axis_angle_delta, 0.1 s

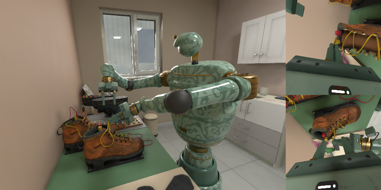R 526 -226 1069, 13 41 -90, -98 20 -6, 50. L 554 -138 999, 93 -20 -30, -25 26 -93, 4. Base. Camera 710 511 1280, -47 -85 -22, -87 49 -3

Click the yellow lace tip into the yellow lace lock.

right position: -0.1 0.0 0.0; rotation: -0.11 0.92 0.37 0.2
left position: 0.1 -0.5 0.2; rotation: 0.92 -0.37 -0.12 15.5; gripper: 0.0
base: 0.0 0.0 0.0
